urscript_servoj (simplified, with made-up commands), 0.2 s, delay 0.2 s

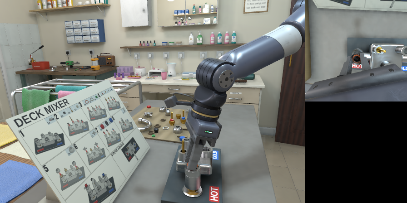R joints -41 56 52 -5 59 21, 563 413 106, 23 9 -97, 38 -93 0, 26. Torso joints 529. Base. Camera 473 920 416, 33 -90 -28, -94 -33 -4
servoj([-0.7137, 0.9759, 0.9010, -0.0927, 1.0283, 0.3632])
rq_move(194)
set_torso([0.529])
set_base([0.000, 0.000, 0.0000])

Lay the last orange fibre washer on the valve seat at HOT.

servoj([-0.7131, 0.9780, 0.9043, -0.0928, 1.0231, 0.3634])
rq_move(204)
set_base([0.000, 0.000, 0.0001])
